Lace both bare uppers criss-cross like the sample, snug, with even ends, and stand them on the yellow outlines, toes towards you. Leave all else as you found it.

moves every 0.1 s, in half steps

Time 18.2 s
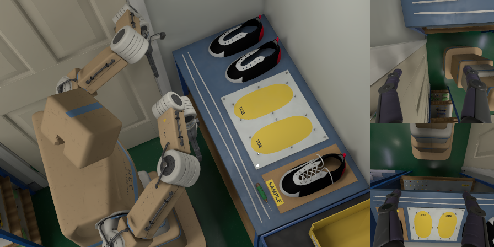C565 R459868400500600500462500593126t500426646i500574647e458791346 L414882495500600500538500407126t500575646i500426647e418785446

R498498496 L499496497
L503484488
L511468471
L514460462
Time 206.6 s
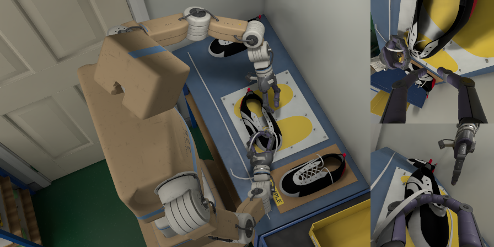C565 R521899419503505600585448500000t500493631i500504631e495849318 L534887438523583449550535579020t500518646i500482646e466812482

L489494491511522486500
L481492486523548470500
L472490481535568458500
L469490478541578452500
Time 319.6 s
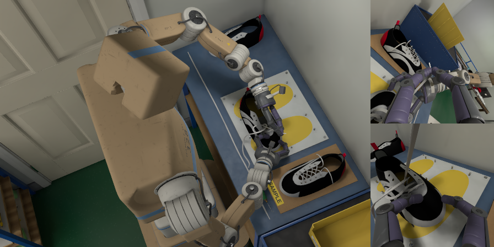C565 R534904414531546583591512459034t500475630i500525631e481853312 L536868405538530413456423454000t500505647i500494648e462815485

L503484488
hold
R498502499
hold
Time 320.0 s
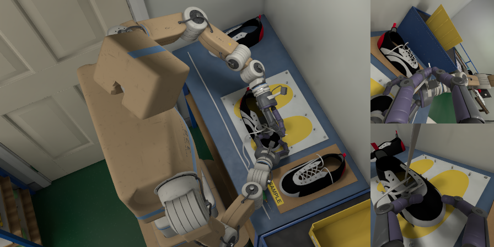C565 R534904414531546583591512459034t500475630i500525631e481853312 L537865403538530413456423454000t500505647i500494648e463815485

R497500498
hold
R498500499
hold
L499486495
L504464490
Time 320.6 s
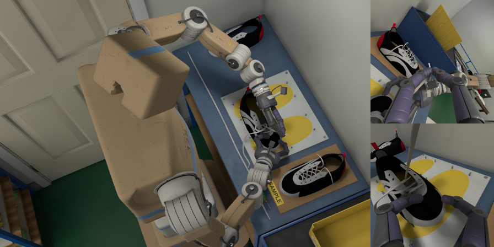C565 R534904414531546583591512459034t500475630i500525631e481853312 L537864402538530413456423454000t500505647i500494648e463815485

L506456487
L505466489
L501482494
R498502499
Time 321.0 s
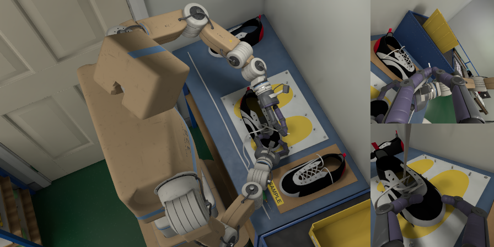C565 R534904414531546583591512459034t500475630i500525631e481853312 L538859401538530413456423454000t500505647i500494648e464811486

hold
R497500498 L498496499
Rt500499501
hold
R498500499
hold
L498498499502500501500
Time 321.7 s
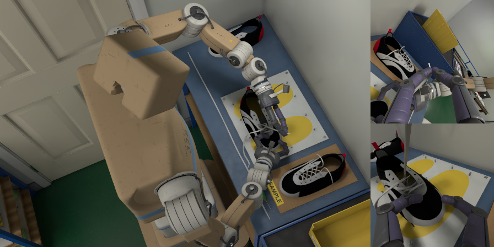C565 R534904414531546583591512459034t500474630i500525631e481853312 L538858401538530413456423454000t500505647i500494648e464811486

L498496499
L500492496
L501490494
L501490494
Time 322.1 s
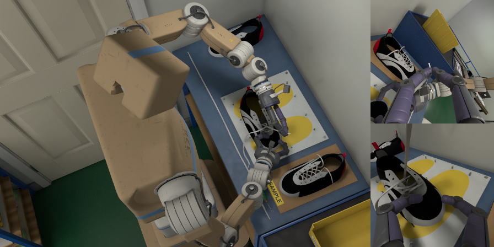C565 R534904414531546583591512459035t500474630i500525631e481853312 L538858400538531413456423454000t500505647i500494648e464811486

L501490494
Rt500501500 L501490494
L500490493
L499490495
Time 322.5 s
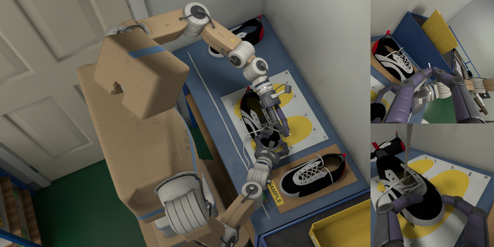C565 R534904414531546583591512459034t500474630i500525631e481853312 L539856399538531413456423454000t500505647i500494648e465810485

L501490494
L501490494
L501490494
L501490494
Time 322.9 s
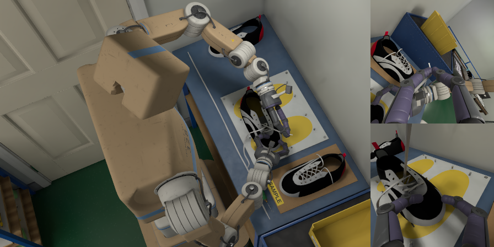C565 R534904414531546583591512459033t500475630i500525631e481853312 L540855398538531413456423454000t500505647i500494648e466809485

R498502499 L501490494
L501488494
Rt500499501 L501488494
R499500497 L498498499
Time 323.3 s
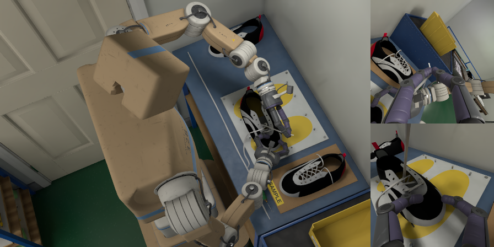C565 R534904414531546583591512459033t500475630i500525631e481853312 L540853397538531413456423454000t500505647i500494648e466808484

hold
hold
hold
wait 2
L495500501
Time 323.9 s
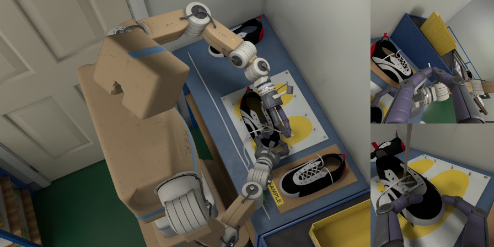C565 R534904414531546583591512459034t500474630i500525631e481853312 L540854397538531413456423454000t500505647i500494648e466809484

L493502503
Rt500499500
hold
hold
R497500498
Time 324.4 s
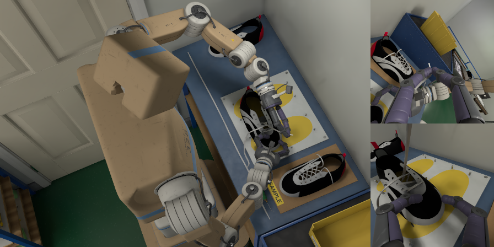C565 R534905414531546583591512459035t500474630i500525631e481853312 L540854398538531413456423454000t500505647i500494648e466809485

Rt500501500
R498500499
hold
R496492495 L492494514
R491480488 L479490539498502499500
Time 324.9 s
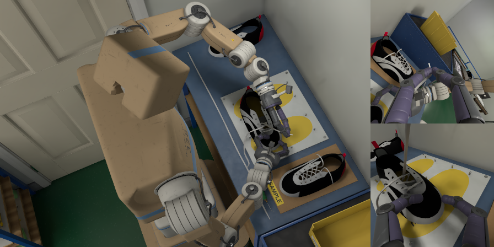C565 R534905414531546583591512459034t500474630i500525631e481853311 L539854398538531413456423454000t500505647i500494648e465809486

R489474487 L464486567
L455484585
R498492496e492502505 L462486573500502500500
Re479506520 L481492535
